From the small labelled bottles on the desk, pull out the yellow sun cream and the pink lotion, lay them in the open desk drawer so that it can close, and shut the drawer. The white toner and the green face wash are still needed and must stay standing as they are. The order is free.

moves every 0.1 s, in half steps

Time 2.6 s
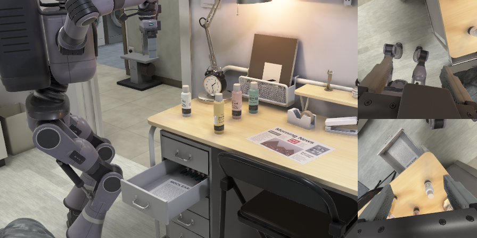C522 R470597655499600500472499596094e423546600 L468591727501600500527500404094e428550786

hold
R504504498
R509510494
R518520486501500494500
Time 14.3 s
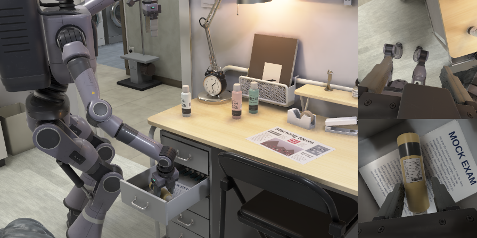C522 R475732622489594534585491552052e423640616 L468591727501600500527500404094e428550786

R497440498508510498500
R498424499514518497500
R503418499519524496500
R506420501522526495500e458482469
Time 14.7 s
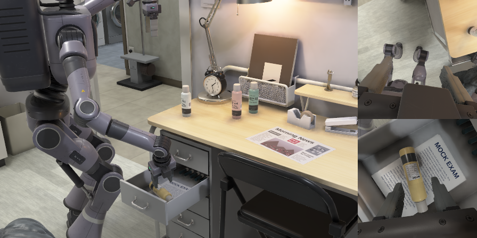C522 R475716622496590543591485540052e413635606 L468591727501600500527500404094e428550786

R511426502522528495500e461488480
R512426500524528496500e464488482
R513426501524528496500e466488486
R515428502524528496500
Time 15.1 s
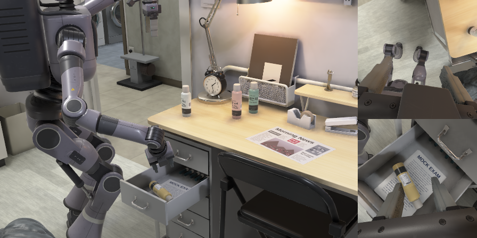C522 R477699622510582557596477516052e405632601 L468591727501600500527500404094e428550786

R517428503525528494503
R521428504523528493500
R525426506522530495507
R528428508524530496500
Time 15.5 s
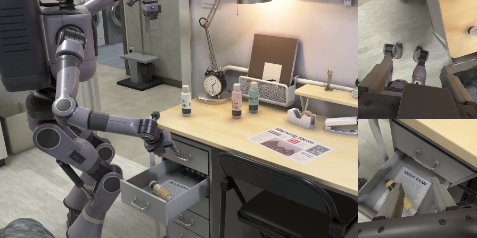C522 R482683623527570566596472490052e398631600 L468591727501600500527500404094e428550786

R531430510525528494510
R535434512522528495500
R540436516522528495500e494516513
R545440519523528493500
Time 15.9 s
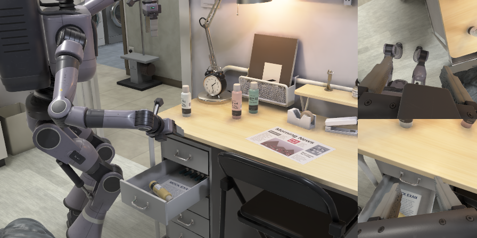C522 R490668625544557569590473465062e396633602 L468591727501600500527500404094e428550786

R550444522523528493500
R552450526522528495500
R554454527522528495503
R556460531522528495500
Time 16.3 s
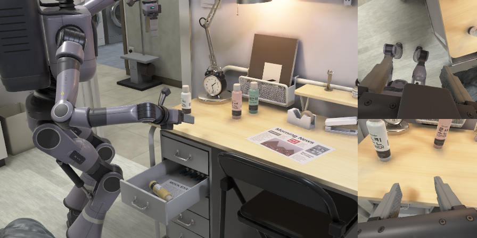C522 R502656631561543566578478442062e397637605 L468591727501600500527500404094e428550786

R558464532522528495500
R560466533523528493500
R560470533523528493503
R560474533522530495500e526524533
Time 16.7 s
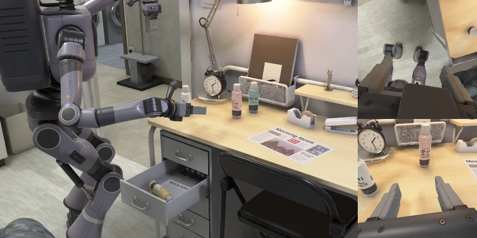C522 R515649639576530557563487423065e402641611 L468591727501600500527500404094e428550786

R561476534522530495500e532524536
R568476538520526494500e544522539
R575476542519524496500e557520545
R567484540511516497500e556514542
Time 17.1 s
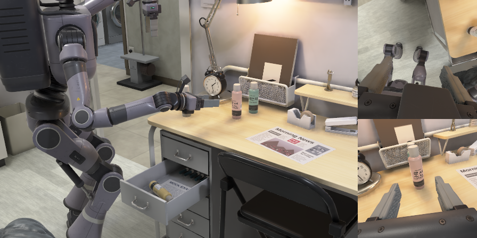C522 R530644647588519544545498411065e412646620 L468591727501600500527500404094e428550786

R554490534506508499500
R538496522
R523500512
hold
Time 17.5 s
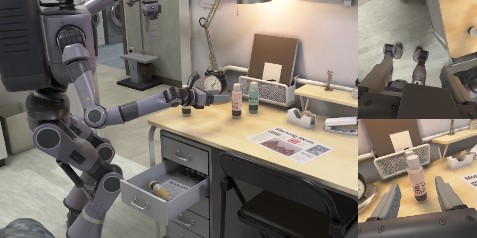C522 R539643653589517542542500409065e420647625 L468591727501600500527500404094e428550786

R502502501
R500500500
hold
R502500501500500500497
R507506507
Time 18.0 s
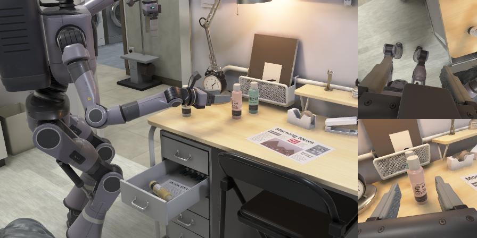C522 R540643653589517542542500409065e421647625 L468591727501600500527500404094e428550786

R518512513500500500492
R537514521
R551516527500500500491
R552514526
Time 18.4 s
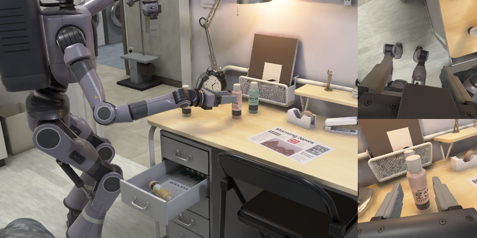C522 R548646659589517542542500409056e427646630 L468591727501600500527500404094e428550786

R547510520
R534506514
R522504509
hold
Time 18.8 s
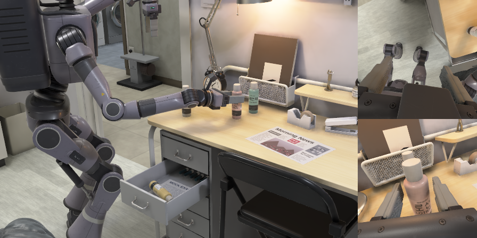C522 R555648662589517542542500409056e435643634 L468591727501600500527500404094e428550786

R502500501
hold
R500500500500500500477
hold
R500500500
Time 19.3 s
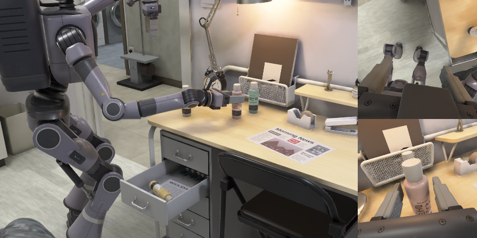C522 R555648662589517542542500409054e435643634 L468591727501600500527500404094e428550786

hold
hold
hold
R498498499500500500494
R494492499
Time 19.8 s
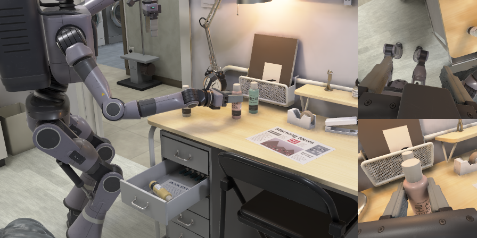C522 R555648662589518542542500409038e435643634 L468591727501600500527500404094e428550786

R487480494
R472468485501502503500
R456460477503504507500e466512483
R437462465506508513500e452518486
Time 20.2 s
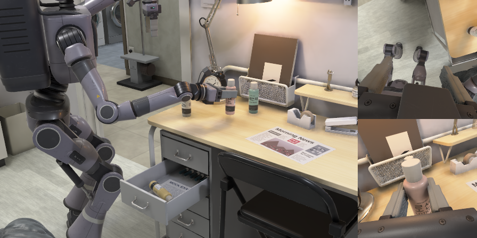C522 R547640658589521540540503409038e430645631 L468591727501600500527500404094e428550786

R423468454507514519500
R417478448508518524500
R421492448511518528500
R424504445512520529500
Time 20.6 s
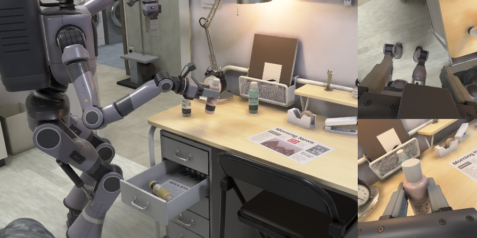C522 R529637646589536530526516405038e418648627 L468591727500600500527500404094e428550786

R426512444512520529500
R426520444511518531500
R425526443511518531500
R426532444512520529500
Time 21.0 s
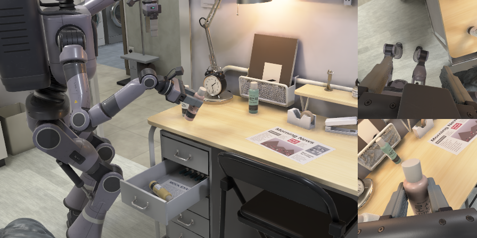C522 R513641633582553520506527404038e408649623 L468591727501600500527500404094e428550786

R429538444513520532500
R431544445513520532500e463500495
R432546446511520531500e463502498
R432550446511518531500
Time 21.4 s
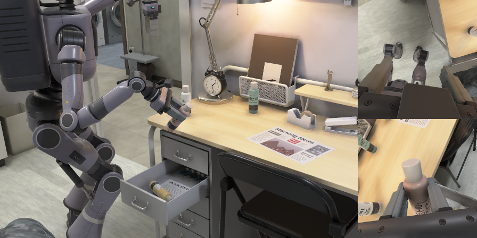C522 R498650620571569514484534408038e399649622 L468592727501600500527500404094e428550786

R432552446511518531500
R436556448511520531500
R438558452511520531500
R441562456512518529500
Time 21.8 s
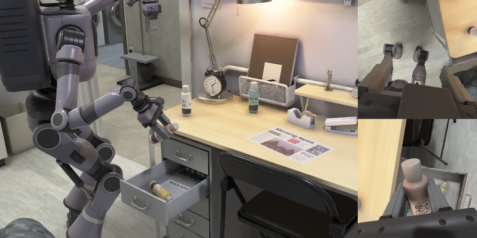C522 R483663609555583511462536415038e392648620 L468591727501600500527500404094e428550786

R444566458512520529500
R451572462511520531500
R458578469511518531500e498502503
R472586485510520530500e512506507
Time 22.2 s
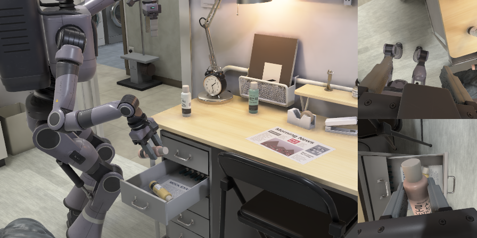C522 R473680601536593512442532425038e389647620 L468591727501600500527500404094e428550786

R489586503510520530500e525508509
R511580521511518528500
R526574538512518529500
R537564549511520531500e571502504
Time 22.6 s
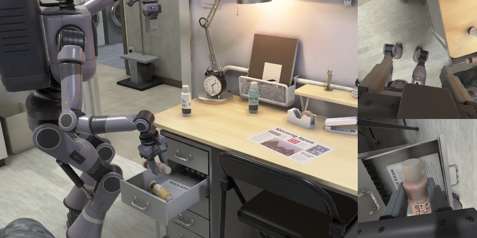C522 R476698607516597516426523437038e398649622 L468591727501600500527500404094e428550786

R546558555511520528500e575494497
R551556558508516521500e575488497
R554554560505512518500
R547546549504506509500
